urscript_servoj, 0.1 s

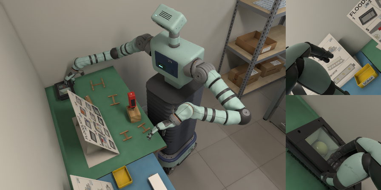R joints 18 55 8 67 68 -62 16, 508 -609 55, 7 -1 -100, 95 -30 7, 15, tips 14 25 104, 18 53 105, 4 53 105. L joints 14 73 -9 136 51 -59 64, 464 266 232, 43 -12 -89, -86 23 -45, 81, tips 13 10 103, 18 -89 104, 3 -89 105. Torso joints 268. Base. Camera 917 692 1165, -46 -53 -71, -72 69 -4
servoj([0.3164, 0.9514, 0.1451, 1.1720, 1.1868, -1.0819, 0.2794]) # right
rq_move(207) # right
set_thumb([0.014, 0.025, 0.104]) # right
set_index([0.018, 0.053, 0.105]) # right
set_middle([0.004, 0.053, 0.105]) # right
servoj([0.2435, 1.2818, -0.1604, 2.3670, 0.8850, -1.0330, 1.1205]) # left
rq_move(0) # left
set_thumb([0.013, 0.010, 0.103]) # left
set_index([0.018, -0.089, 0.104]) # left
set_middle([0.003, -0.089, 0.105]) # left
set_torso([0.268])
set_base([0.000, 0.000, 0.0000])

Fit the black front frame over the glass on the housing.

servoj([0.3118, 0.9458, 0.1460, 1.1702, 1.1801, -1.0660, 0.2711]) # right
rq_move(253) # right
set_thumb([0.016, 0.047, 0.096]) # right
set_index([0.017, 0.038, 0.099]) # right
set_middle([0.004, 0.044, 0.101]) # right
